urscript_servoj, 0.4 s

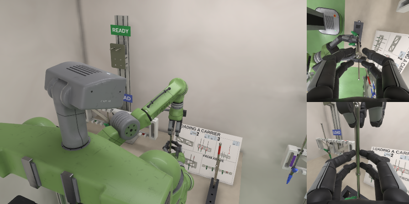R joints 3 -23 35 102 71 -47 50, 597 -88 321, 86 51 0, 51 -86 0, 5, tips 19 -11 146, 18 10 146, -18 10 147, -18 -11 146. L joints -30 69 37 9 65 -154 -80, 604 -103 410, 0 0 -100, 100 9 0, 19, tips 19 17 146, 18 -17 147, -18 -18 147, -18 17 146. Torso joints 820. Base. Camera -293 -333 1056, 83 33 -46, 38 -93 2
servoj([0.0538, -0.3991, 0.6045, 1.7769, 1.2436, -0.8150, 0.8733]) # right
rq_move(245) # right
set_thumb([0.019, -0.011, 0.146]) # right
set_index([0.018, 0.010, 0.146]) # right
set_middle([-0.018, 0.010, 0.147]) # right
set_ring([-0.018, -0.011, 0.146]) # right
servoj([-0.5205, 1.2089, 0.6386, 0.1590, 1.1357, -2.6816, -1.3953]) # left
rq_move(217) # left
set_thumb([0.019, 0.017, 0.146]) # left
set_index([0.018, -0.017, 0.147]) # left
set_middle([-0.018, -0.018, 0.147]) # left
set_ring([-0.018, 0.017, 0.146]) # left
set_torso([0.820])
set_base([0.000, 0.000, 0.0000])

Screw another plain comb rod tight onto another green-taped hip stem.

servoj([0.0540, -0.3923, 0.5921, 1.7826, 1.2427, -0.8171, 0.8756]) # right
rq_move(255) # right
set_thumb([0.018, 0.003, 0.140]) # right
set_index([0.018, -0.008, 0.137]) # right
set_middle([-0.018, -0.010, 0.136]) # right
set_ring([-0.018, 0.009, 0.136]) # right
servoj([-0.4981, 1.2713, 0.5428, 0.1742, 1.0920, -2.6347, -0.5370]) # left
set_thumb([0.019, 0.018, 0.146]) # left
set_middle([-0.018, -0.017, 0.147]) # left
